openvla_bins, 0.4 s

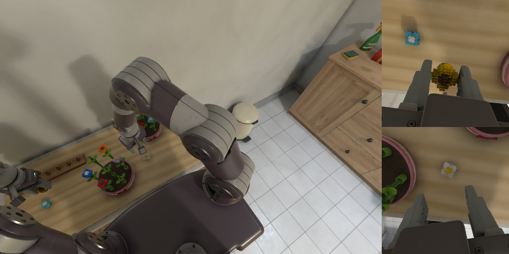R -238 84 767, -7 47 88, 67 -63 39, 53. L -599 245 685, -1 52 85, 90 -37 24, 37. Base. Camera 883, 0 -52 -85

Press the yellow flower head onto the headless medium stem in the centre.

133 159 190 133 104 107 145 194 88 114 128 124 124 75 128 128 128
